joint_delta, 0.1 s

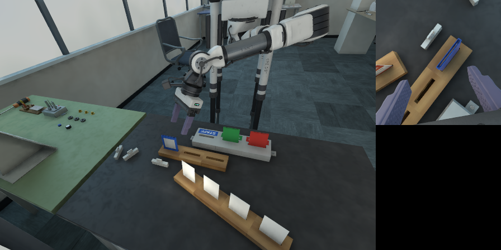R joints -43 108 95 112 86 55 -26, 752 -179 142, 31 -32 -90, -72 -69 0, 75. Torso joints 612. Base. Camera 1205 16 523, -74 -27 -62, -27 96 -9

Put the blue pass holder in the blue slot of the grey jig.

R531508506502560521345500 B500500500
